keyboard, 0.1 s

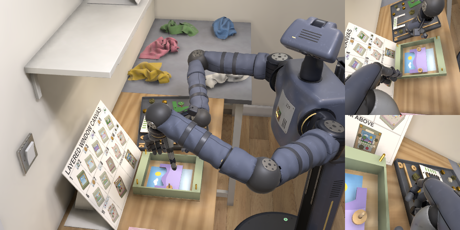R -1 1105 1291, -1 100 0, -79 0 62, 30, tips 15 16 107, 16 78 108, 6 43 74, -10 40 66, -21 39 59. L -29 853 956, 19 97 -18, 31 -23 -92, 96, tips 15 12 123, 21 -106 124, 4 -106 125, -13 -107 122, -28 -104 102. Base. Camera 1165, -1 59 81, 100 2 0

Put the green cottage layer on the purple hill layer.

R> d4 f1 w26 e3
